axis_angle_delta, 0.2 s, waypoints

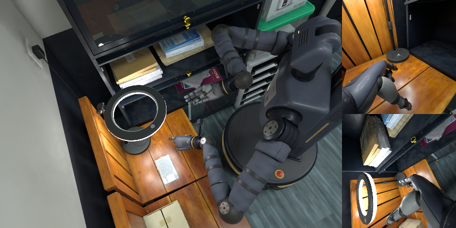R 430 162 740, 63 77 -12, 48 -50 -72, 96, tips 15 -12 123, 21 106 124, 4 106 125, -13 107 122, -28 104 102. L 482 219 413, 33 -40 -85, -87 -47 -11, 70, tips 15 11 123, 15 -104 124, 6 -44 75, -10 -40 66, -21 -40 59. Camera 263 646 1552, 24 -42 -87, -93 -35 -9

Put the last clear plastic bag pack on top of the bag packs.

right position: 0.0 0.0 0.0; rotation: 0.24 0.80 -0.55 0.1; thumb: 0.0 0.0 0.0; index: 0.0 0.0 0.0; ring: 0.0 0.0 0.0
left position: 0.1 5.7 -0.3; rotation: -0.13 0.32 0.94 5.3; gripper: 7.0; thumb: 0.0 0.1 0.0; index: 0.0 -0.2 -0.1; middle: 0.0 0.0 0.0; ring: 0.0 0.0 0.0; little: 0.0 0.0 0.0
